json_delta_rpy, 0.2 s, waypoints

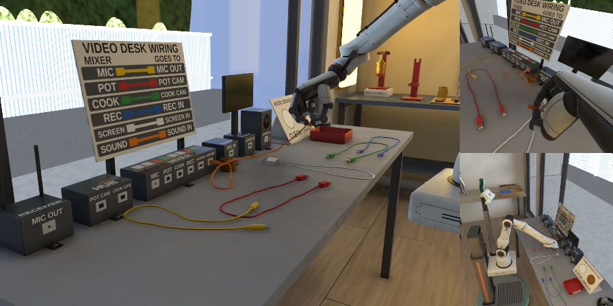R 551 51 138, -20 35 -91, 86 51 1, 0, tips 22 52 155, 27 77 157, 10 64 89, -14 61 79, -31 60 72. Base. Camera -110 1156 372, 65 -72 -25, -74 -67 0

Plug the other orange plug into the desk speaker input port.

{"arm": {"position": {"x": -0.3, "y": 0.4, "z": 0.0}, "rotation": {"roll": -0.2, "pitch": 0.0, "yaw": 0.0}, "thumb": {"thumb_x": 1.8, "thumb_y": 10.2, "thumb_z": -5.0}, "index": {"index_x": 1.6, "index_y": -9.0, "index_z": -5.7}, "middle": {"middle_x": 0.0, "middle_y": 0.4, "middle_z": -0.7}, "ring": {"ring_x": -0.3, "ring_y": 0.5, "ring_z": -0.7}, "little": {"little_x": 0.7, "little_y": 0.1, "little_z": -0.2}}, "base": {"forward": 2.2, "left": -15.5, "turn_left": 0.0}}
